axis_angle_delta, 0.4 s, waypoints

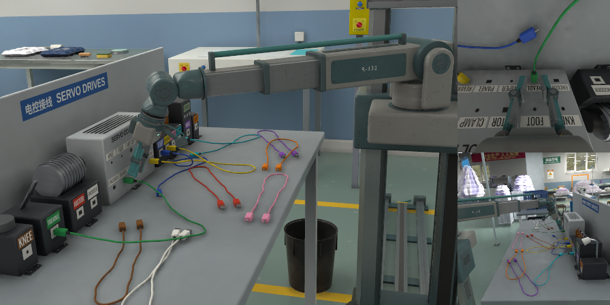R 436 -694 74, 2 -38 -93, 100 4 0, 26. Base. Camera 1686 -49 537, -91 -29 -30, -29 96 -4

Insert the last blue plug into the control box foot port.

position: -1.1 1.9 1.4; rotation: 0.00 0.01 1.00 30.6
